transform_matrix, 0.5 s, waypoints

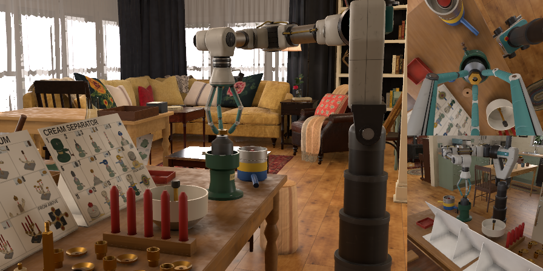R 451 -102 220, -1 0 -100, -41 91 0, 38, tips 0 -25 199, 22 13 200, -22 13 199. Base. Camera 63 1535 457, 26 -95 -15, -96 -26 -1
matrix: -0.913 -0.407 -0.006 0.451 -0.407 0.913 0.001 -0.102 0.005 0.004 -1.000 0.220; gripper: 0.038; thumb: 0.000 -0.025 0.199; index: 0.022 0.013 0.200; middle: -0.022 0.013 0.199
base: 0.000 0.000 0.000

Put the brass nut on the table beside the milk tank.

matrix: -0.669 -0.743 -0.001 0.451 -0.743 0.669 0.004 -0.102 -0.003 0.004 -1.000 0.220; gripper: 0.010; thumb: 0.000 -0.010 0.195; index: 0.003 0.002 0.193; middle: -0.002 0.001 0.193
